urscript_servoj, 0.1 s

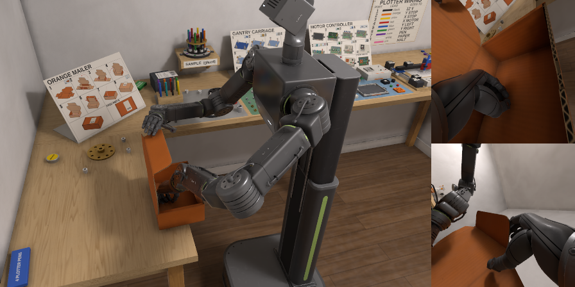R joints 20 30 -23 94 136 -53 -111, 512 -63 1067, 44 83 -33, -22 46 86, 63, tips 13 3 104, 18 81 104, 3 76 105, -10 76 102, -23 77 91. L joints 71 36 -108 104 38 -36 46, 466 42 862, 0 0 -100, -67 74 0, 4, tips 14 -34 101, 18 -49 102, 3 -52 103, -10 -58 102, -23 -60 92. Torso joints 801. Base. Camera 523 986 1769, -19 -80 -57, -98 22 1
servoj([0.3574, 0.5226, -0.4082, 1.6373, 2.3679, -0.9218, -1.9355]) # right
rq_move(57) # right
set_thumb([0.013, 0.003, 0.104]) # right
set_index([0.018, 0.081, 0.104]) # right
set_middle([0.003, 0.076, 0.105]) # right
set_ring([-0.010, 0.076, 0.102]) # right
set_little([-0.023, 0.077, 0.091]) # right
servoj([1.2307, 0.6333, -1.8784, 1.8122, 0.6594, -0.6323, 0.7999]) # left
rq_move(242) # left
set_thumb([0.014, -0.034, 0.101]) # left
set_index([0.018, -0.049, 0.102]) # left
set_middle([0.003, -0.052, 0.103]) # left
set_ring([-0.010, -0.058, 0.102]) # left
set_little([-0.023, -0.060, 0.092]) # left
set_torso([0.801])
set_base([0.000, 0.000, 0.0000])

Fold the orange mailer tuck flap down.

servoj([0.3643, 0.5182, -0.4099, 1.6254, 2.3680, -0.9259, -1.9362]) # right
rq_move(63) # right
set_index([0.018, 0.076, 0.105]) # right
servoj([1.2254, 0.6239, -1.8880, 1.7933, 0.6666, -0.6282, 0.7921]) # left
rq_move(161) # left
set_thumb([0.013, -0.018, 0.105]) # left
set_index([0.018, -0.063, 0.106]) # left
set_middle([0.003, -0.061, 0.107]) # left
set_ring([-0.010, -0.059, 0.102]) # left
set_little([-0.023, -0.059, 0.092]) # left
set_base([0.000, 0.000, -0.0004])
